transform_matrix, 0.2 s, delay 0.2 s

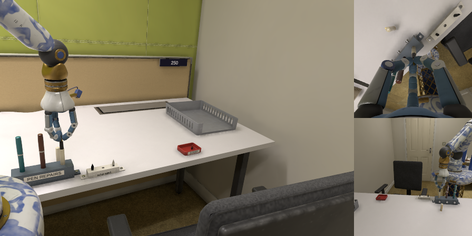R 471 0 142, 2 0 -100, -76 -65 -2, 2, tips 0 -8 146, 9 5 146, -8 4 146. Base. Camera -268 -325 495, 94 -4 -34, -1 -100 9
matrix: 0.647 -0.762 0.024 0.471 -0.762 -0.647 0.000 0.000 0.015 -0.018 -1.000 0.142; gripper: 0.002; thumb: 0.000 -0.008 0.146; index: 0.009 0.005 0.146; middle: -0.008 0.004 0.146
base: 0.000 0.000 0.000

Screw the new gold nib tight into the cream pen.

matrix: 0.370 -0.929 0.018 0.469 -0.929 -0.371 0.000 0.000 0.007 -0.017 -1.000 0.141; gripper: 0.004; thumb: 0.000 -0.009 0.146; index: 0.011 0.006 0.146; middle: -0.009 0.005 0.146
